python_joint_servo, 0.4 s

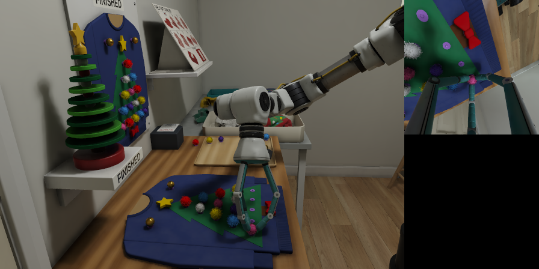R joints 53 21 -63 93 -113 77 121, 471 138 856, 0 45 -89, -49 78 39, 17, tips 0 -13 198, 14 9 199, -13 8 198. Torso joints 386. Base. Camera 466 717 1281, 17 -93 -32, -98 -16 -6
arm.servo_j([0.919, 0.365, -1.104, 1.623, -1.968, 1.349, 2.104])
arm.gripper.move(0.017)
arm.move_thumb(0.000, -0.013, 0.198)
arm.move_index(0.014, 0.009, 0.199)
arm.move_middle(-0.013, 0.008, 0.198)
torso.move(0.386)
base.move(0.000, 0.000, 0.000)

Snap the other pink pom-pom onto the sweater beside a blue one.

arm.servo_j([0.953, 0.410, -1.070, 1.680, -1.942, 1.393, 2.149])
arm.gripper.move(0.020)
arm.move_thumb(0.000, -0.015, 0.197)
arm.move_index(0.015, 0.010, 0.199)
arm.move_middle(-0.014, 0.008, 0.198)
